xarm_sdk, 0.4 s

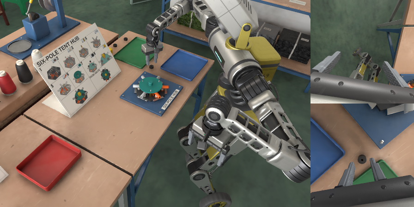R 319 -390 46, 0 0 -100, 94 34 0, 40. L 271 377 240, 0 0 -100, 60 -80 0, 110. Base. Camera 558 859 997, -15 -68 -71, -98 18 4
right.set_servo_cartesian([319.0, -390.3, 46.1, 179.7, -0.1, 109.9])
right.set_gripper_position(308)
left.set_servo_cartesian([270.9, 377.1, 240.2, 180.0, 0.1, 37.0])
left.set_gripper_position(850)
base.move(0.0, 0.0, 0.0)

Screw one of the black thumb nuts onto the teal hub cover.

right.set_servo_cartesian([319.1, -390.3, 17.9, 180.3, 0.1, 109.9])
left.set_servo_cartesian([270.8, 377.3, 240.2, 180.0, 0.1, 37.1])
